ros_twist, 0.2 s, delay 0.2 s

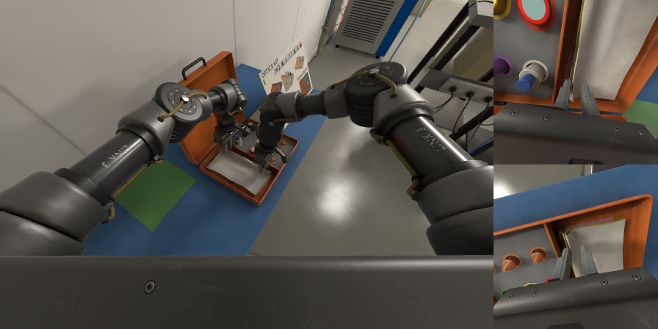R 517 -69 49, -9 5 -99, -84 54 11, 20. L 616 86 48, -9 6 -99, -84 54 11, 20. Base. Head 0 57. Camera 120 0 693, 54 0 -84, 0 -100 0

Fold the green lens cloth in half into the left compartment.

right_twist: {linear: {x: 0.000, y: 0.004, z: 0.049}, angular: {x: -0.02, y: -0.11, z: 0.00}}
right_gripper: {position: 0.020}
left_twist: {linear: {x: -0.003, y: -0.002, z: 0.052}, angular: {x: -0.04, y: -0.06, z: 0.00}}
left_gripper: {position: 0.020}
cmd_vel: {linear: {x: 0.000, y: 0.000}, angular: {z: 0.00}}
head: {pan: 0.00, tilt: 0.00}
